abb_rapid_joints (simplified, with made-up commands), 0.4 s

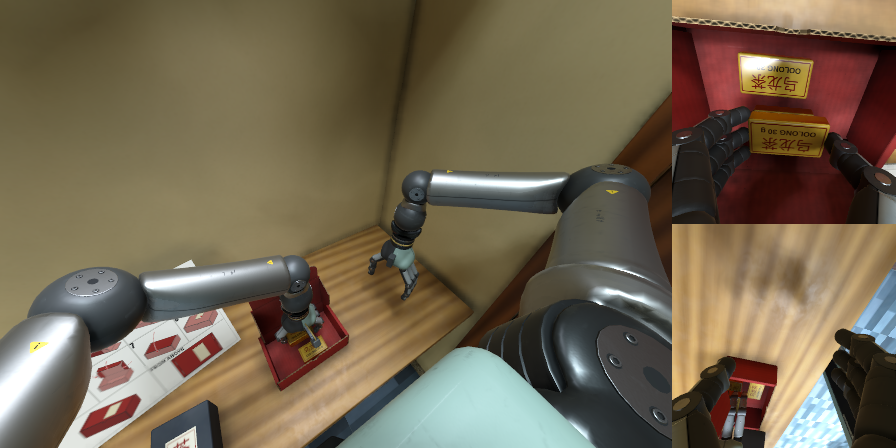R joints 102 78 -116 115 -74 4 -77, 399 -400 959, -5 13 -99, -93 -38 0, 102, tips 0 -60 145, 23 59 147, 0 59 147, -23 58 147. L joints 85 -13 -117 79 -64 -8 95, 454 -117 848, 13 1 -99, -4 100 1, 75, tips 0 50 145, 23 -42 147, 0 -42 147, -23 -43 146. Torso joints 814. Base. Camera 128 -47 1549, 64 -39 -66, -52 -86 0
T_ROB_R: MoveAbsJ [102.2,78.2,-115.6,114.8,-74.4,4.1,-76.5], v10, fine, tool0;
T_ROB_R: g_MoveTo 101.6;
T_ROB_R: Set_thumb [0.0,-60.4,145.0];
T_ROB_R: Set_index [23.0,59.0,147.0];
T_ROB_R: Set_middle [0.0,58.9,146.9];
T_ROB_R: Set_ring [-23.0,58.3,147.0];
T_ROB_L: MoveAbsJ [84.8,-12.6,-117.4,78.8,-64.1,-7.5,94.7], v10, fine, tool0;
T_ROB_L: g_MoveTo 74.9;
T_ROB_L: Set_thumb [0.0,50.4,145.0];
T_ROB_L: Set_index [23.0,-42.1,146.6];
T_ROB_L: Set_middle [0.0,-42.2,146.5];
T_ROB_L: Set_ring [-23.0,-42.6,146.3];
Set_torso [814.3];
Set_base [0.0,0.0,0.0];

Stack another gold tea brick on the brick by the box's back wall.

T_ROB_R: MoveAbsJ [102.2,78.1,-115.8,114.8,-74.3,4.0,-76.5], v10, fine, tool0;
T_ROB_R: g_MoveTo 102.9;
T_ROB_R: Set_thumb [0.0,-60.8,144.9];
T_ROB_R: Set_index [23.0,59.4,146.9];
T_ROB_R: Set_middle [0.0,59.3,146.9];
T_ROB_R: Set_ring [-23.0,58.7,146.9];
T_ROB_L: MoveAbsJ [80.5,-12.6,-116.7,74.1,-64.2,-9.9,90.3], v60, fine, tool0;
T_ROB_L: g_MoveTo 60.2;
T_ROB_L: Set_thumb [0.0,36.2,144.6];
T_ROB_L: Set_index [23.0,-34.0,145.9];
T_ROB_L: Set_middle [0.0,-33.3,145.4];
T_ROB_L: Set_ring [-23.0,-34.7,145.6];
Set_base [-0.1,0.0,0.0];
